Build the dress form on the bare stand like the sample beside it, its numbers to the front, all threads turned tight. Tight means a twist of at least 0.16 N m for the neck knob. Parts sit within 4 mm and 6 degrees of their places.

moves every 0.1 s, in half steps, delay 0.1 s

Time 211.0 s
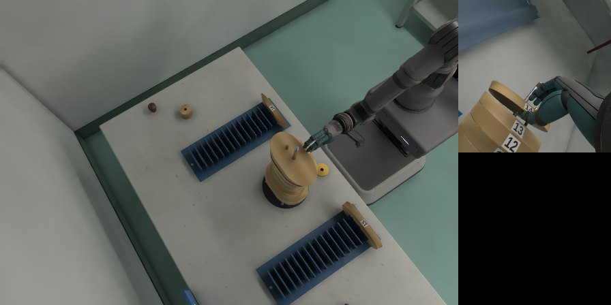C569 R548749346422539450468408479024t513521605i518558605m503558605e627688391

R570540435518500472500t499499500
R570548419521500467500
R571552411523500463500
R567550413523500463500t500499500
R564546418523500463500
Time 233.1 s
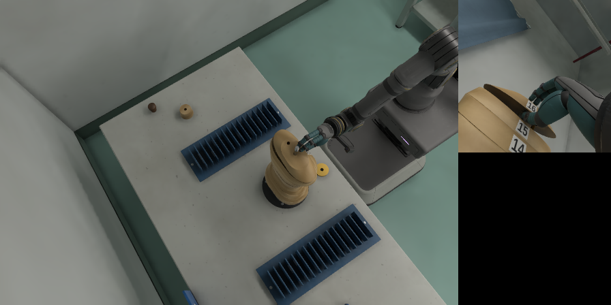C569 R540740343418522448481403488026t512519604i518558605m504557605e623690388

R535494537505500493500t501501500i500499500
R535496551505500491500
R528498557508500489500t500502500i500501500m500500501
R516500541i500501500m500501501
R505500519
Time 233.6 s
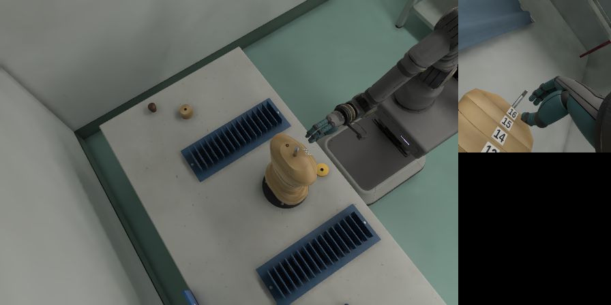C569 R547739351420532449473405483025t513519604i517557605m504557605e631685399

hold
hold
hold
R490502517501510494500t500497500i500504500m500503500
R481506536504522486500t500491500i500509500m500509500
R473510551506532483500t500486500i500514500m500514500
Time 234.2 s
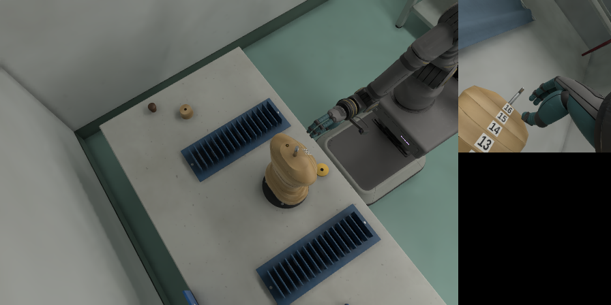C569 R548739354420534451471406482026t513520604i518558605m504559605e633684401

R470512556507536479500t500483500i500517500m500517500
R466514558507538477500t500484500i500516500m500516500
R466518558508536475500
R464526553508534473500
R460532551506530469500
